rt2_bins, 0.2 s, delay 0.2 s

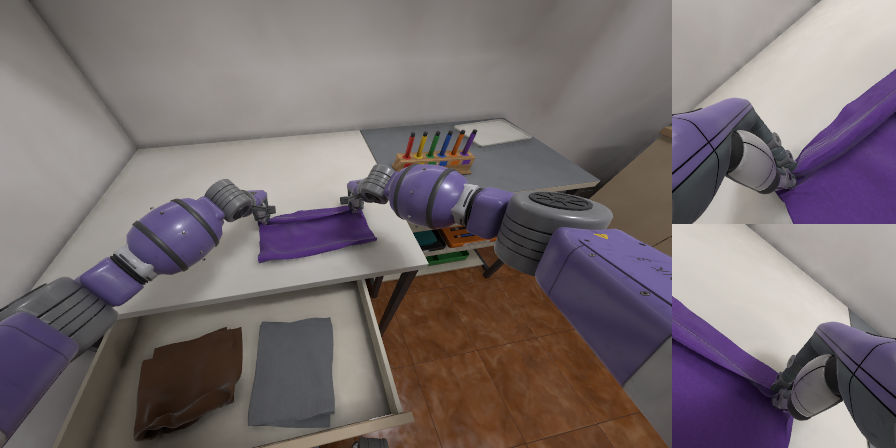R 666 -55 825, 7 2 -100, 97 23 7, 0, tips 15 41 124, 22 51 126, 4 51 125, -13 49 122. L 623 217 824, 8 1 -100, -100 -6 -8, 0, tips 13 -37 126, 22 -49 125, 4 -50 125, -13 -49 121. Base. Head 0 49. Camera 157 0 1330, 66 0 -75, 0 -100 0

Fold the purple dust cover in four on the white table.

0 130 129 128 128 128 128 218 128 125 128 128 131 127 128 131 128 128 129 128 130 128 128 128 128 128 238 128 130 128 128 125 128 128 126 128 128 126 128 128 128 128 128 128
